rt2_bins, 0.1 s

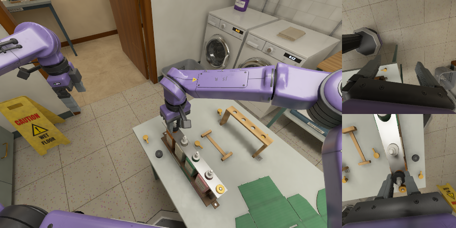R 451 40 165, 0 0 -100, -61 79 0, 32. L 465 402 256, 0 0 -100, 95 31 0, 93. Base. Camera 125 10 649, 62 8 -78, 13 -99 0

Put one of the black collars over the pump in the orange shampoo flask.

0 128 128 126 128 128 128 195 128 128 128 128 128 128 2 128 128 128
